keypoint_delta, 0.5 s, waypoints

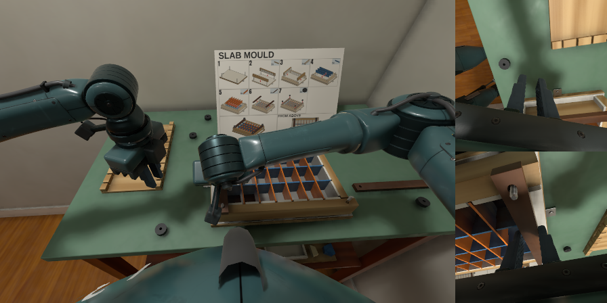R -16 398 290, -3 88 48, -100 0 -7, 23. L -164 348 255, 0 100 0, 30 0 95, 17. Base. Head 3 46. Camera 476, 0 72 70, 100 0 0

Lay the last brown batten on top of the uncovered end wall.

R500499500519500501485500499 L500500500 B500500500 E501500
